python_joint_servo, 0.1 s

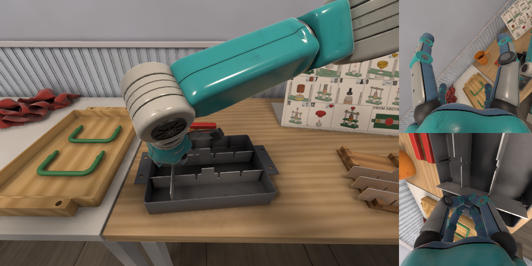R joints 63 23 -87 100 34 -85 -24, 435 -63 86, 48 -9 -87, -43 84 -33, 0, tips 0 -6 122, 6 0 122, 0 7 122, -7 0 122. L joints 64 63 -15 135 -108 68 -39, 419 135 588, 69 -67 -29, -65 -74 16, 126, tips 0 73 123, 73 0 123, 0 -73 123, -73 0 123. Torso joints 556. Base. Head -20 38. Camera 157 -29 363, 74 -27 -62, -34 -94 0
right.servo_j([1.105, 0.395, -1.527, 1.740, 0.594, -1.490, -0.416])
right.gripper.move(0.000)
right.move_thumb(0.000, -0.006, 0.122)
right.move_index(0.006, 0.000, 0.122)
right.move_middle(0.000, 0.007, 0.122)
right.move_ring(-0.007, 0.000, 0.122)
left.servo_j([1.112, 1.096, -0.258, 2.354, -1.892, 1.182, -0.686])
left.gripper.move(0.126)
left.move_thumb(0.000, 0.073, 0.123)
left.move_index(0.073, 0.000, 0.123)
left.move_middle(0.000, -0.073, 0.123)
left.move_ring(-0.073, 0.000, 0.123)
torso.move(0.556)
base.move(0.000, 0.000, 0.000)
head.move(-0.349, 0.665)

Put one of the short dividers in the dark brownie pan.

right.servo_j([1.082, 0.378, -1.547, 1.707, 0.559, -1.465, -0.407])
right.move_thumb(0.000, 0.022, 0.097)
right.move_index(-0.032, -0.001, 0.080)
right.move_middle(0.000, -0.029, 0.085)
right.move_ring(0.030, -0.001, 0.085)
head.move(-0.348, 0.664)
